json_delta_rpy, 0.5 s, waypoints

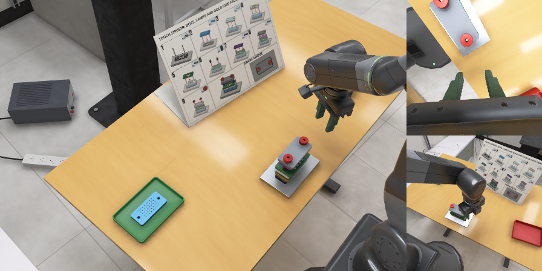R 382 -212 935, 0 0 -100, 90 -44 0, 40. Base. Camera 133 565 1863, 40 -45 -80, -75 -66 0

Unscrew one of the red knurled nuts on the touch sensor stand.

{"arm": {"position": {"x": 18.2, "y": 57.6, "z": -9.4}, "rotation": {"roll": 0.3, "pitch": -0.3, "yaw": -48.9}}, "base": {"forward": -0.1, "left": 0.1, "turn_left": 0.0}}
